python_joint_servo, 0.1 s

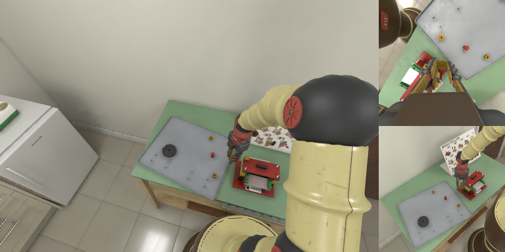R joints 8 -1 40 109 1 32 -120, 457 -54 184, 0 1 -100, 93 36 1, 25. Torso joints 349. Base. Camera 52 186 974, 62 -4 -79, -6 -100 0
arm.servo_j([0.134, -0.015, 0.700, 1.896, 0.015, 0.555, -2.087])
arm.gripper.move(0.025)
torso.move(0.349)
base.move(0.000, 0.000, 0.000)

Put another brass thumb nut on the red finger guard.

arm.servo_j([0.173, -0.041, 0.691, 1.917, -0.005, 0.578, -2.284])
arm.gripper.move(0.001)
